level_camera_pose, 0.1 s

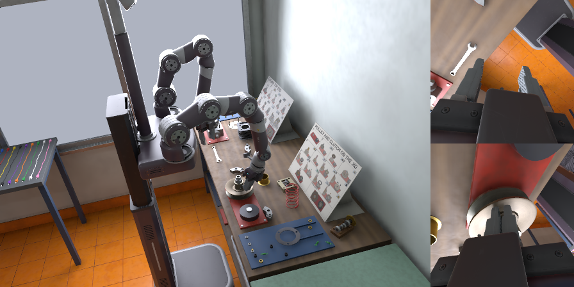R 29 1112 1357, -39 92 6, -71 -26 -66, 7. L -150 969 1602, 1 100 0, -74 0 -68, 57. Base. Camera 1188, -6 53 85, 99 11 0
R507778589461592506429474434007 L463742651501600500426500432057 B500500500

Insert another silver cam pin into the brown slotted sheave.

R506778590461592506429474434006 L462742651501600500426501432057
